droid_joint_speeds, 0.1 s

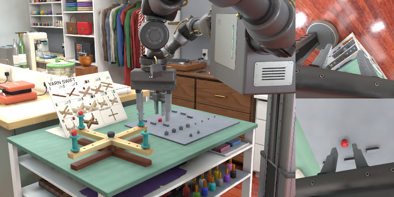R joints 76 88 -124 81 -42 6 44, 252 -706 60, 0 0 -100, -67 74 0, 35. L joints 120 40 -114 134 -71 14 76, 401 259 336, 0 0 -100, 96 -27 0, 60. Torso joints 895. Base. Camera 509 1137 600, -10 -97 -24, -99 11 -1

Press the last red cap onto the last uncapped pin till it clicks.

[-0.07, -0.08, -0.04, -0.08, 0.10, 0.05, 0.04, 0.68, 0.00, -0.01, 0.00, -0.01, 0.00, 0.00, 0.00, 0.46, 0.000, 0.000, 0.000, 0.00]
